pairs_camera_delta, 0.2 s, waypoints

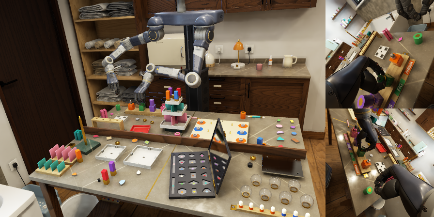R -331 -116 1866, 11 92 37, 33 32 -89, 5, tips 15 35 124, 24 53 125, 6 55 125, -10 42 59, -22 40 54. L -149 -44 1779, 11 92 37, 77 -32 56, 19, tips 15 -26 124, 24 -56 126, 7 -64 125, -10 -40 66, -22 -39 60. Base. Camera 752, -9 -91 -40

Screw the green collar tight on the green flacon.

R: position x=+0 y=+0 z=+0 grip=-5 thumb thumb_x=+1 thumb_y=+6 thumb_z=-2 index index_x=-1 index_y=-4 index_z=-2 middle middle_x=+0 middle_y=-1 middle_z=-1 ring ring_x=+0 ring_y=+0 ring_z=+0 little little_x=+1 little_y=+0 little_z=+1 | L: position x=+1 y=+0 z=+1 rotation rx=+2.3 ry=+23.2 rz=+10.3 grip=-19 thumb thumb_x=+2 thumb_y=-21 thumb_z=-6 index index_x=-2 index_y=+8 index_z=-4 middle middle_x=-1 middle_y=+10 middle_z=-4 ring ring_x=+0 ring_y=+0 ring_z=-3 little little_x=+1 little_y=-1 little_z=-2 | base forward=+0 left=+0 turn_left=+0.0
